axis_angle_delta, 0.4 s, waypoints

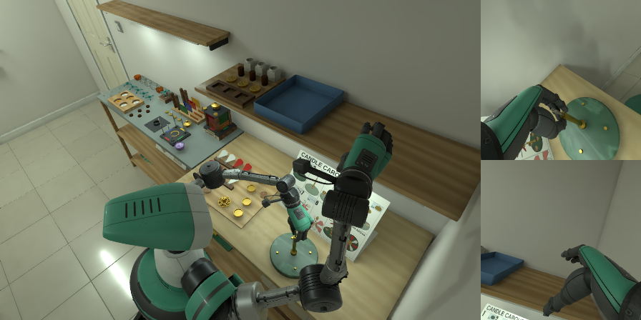R 466 -303 676, 63 44 -64, 73 -5 68, 96, tips 15 -12 123, 21 106 124, 4 106 125, -13 107 122, -28 104 102. L 443 -178 155, -6 1 -100, 19 98 0, 4, tips 11 -36 123, 24 -59 126, 6 -50 123, -10 -43 56, -22 -42 51. Base. Camera -23 -514 1133, 43 58 -70, 75 -66 -9

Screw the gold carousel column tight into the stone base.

right position: -0.1 0.0 0.0; index: 0.0 0.0 0.0; middle: 0.0 0.0 0.0; ring: 0.0 0.0 0.0
left position: 0.2 0.2 -1.1; rotation: -0.02 0.47 0.88 28.5; gripper: 3.1; thumb: 0.3 1.2 0.1; index: -0.1 -1.1 -0.1; middle: 0.1 -2.3 0.2; ring: 0.0 0.1 0.4; little: 0.1 0.2 0.4
base: 0.0 0.0 0.0
